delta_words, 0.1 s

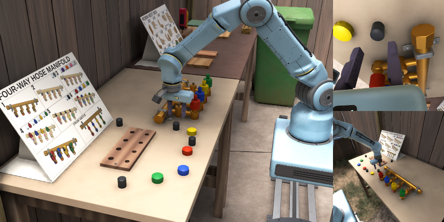R 17 594 1220, 0 100 1, -93 -1 38, 41. Camera 662, 0 44 90, 100 0 0

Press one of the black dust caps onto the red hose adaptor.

R left 1 down 12 near 2 ccw 4
